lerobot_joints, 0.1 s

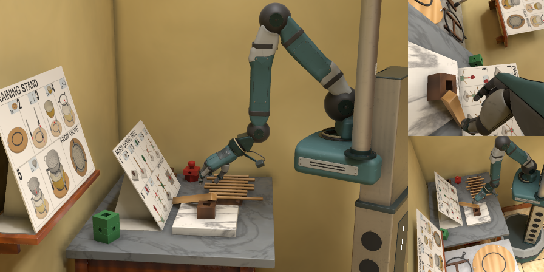R joints -30 34 145 -50 -40, 430 203 129, 48 -17 -86, 48 87 9, 28, tips 15 18 125, 15 77 126, 6 44 74. Torso joints 695. Base. Camera -518 1695 754, 53 -81 -26, -84 -54 0
{"j1.pos": -30.1, "j2.pos": 33.8, "j3.pos": 145.3, "j4.pos": -49.9, "j5.pos": -40.2, "grip.pos": 29, "thumb_x.pos": 15.0, "thumb_y.pos": 17.6, "thumb_z.pos": 124.6, "index_x.pos": 15.0, "index_y.pos": 76.5, "index_z.pos": 125.9, "middle_x.pos": 5.8, "middle_y.pos": 44.0, "middle_z.pos": 74.5, "t1.pos": 694.9, "forward.pos": 0.0, "left.pos": 0.0, "turn_left.pos": 0.0}

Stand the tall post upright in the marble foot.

{"j1.pos": -30.4, "j2.pos": 37.1, "j3.pos": 146.1, "j4.pos": -56.0, "j5.pos": -43.5, "grip.pos": 29, "thumb_x.pos": 15.1, "thumb_y.pos": 17.8, "thumb_z.pos": 124.6, "index_x.pos": 14.7, "index_y.pos": 76.5, "index_z.pos": 125.9, "middle_x.pos": 5.8, "middle_y.pos": 44.0, "middle_z.pos": 74.6, "t1.pos": 695.0, "forward.pos": 0.2, "left.pos": 0.0, "turn_left.pos": 0.0}
